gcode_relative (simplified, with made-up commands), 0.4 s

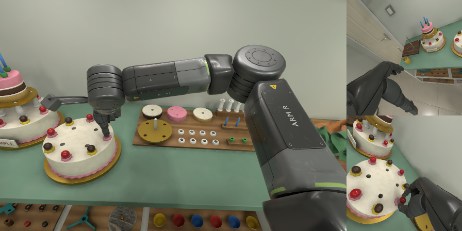R 561 -124 116, 0 0 -100, 99 -15 0, 7, tips 15 32 124, 15 63 126, 6 45 64, -10 42 58, -21 42 52. L 462 373 356, 0 0 -100, -100 0 0, 96, tips 15 12 123, 21 -106 124, 4 -106 125, -13 -107 122, -28 -104 102. Base. Head -35 30. Camera 140 -51 476, 63 -50 -59, -57 -82 8

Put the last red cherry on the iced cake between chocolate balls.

T1 G91 G1 X0.7 Y-1.5 Z-12.2 A0.0 B0.0 C0.0 S0.0
T1 M100 (thumb) -1.1 -5.4 2.0
T1 M100 (index) -1.0 5.2 2.4
T1 M100 (ring) 0.6 -0.1 -0.8
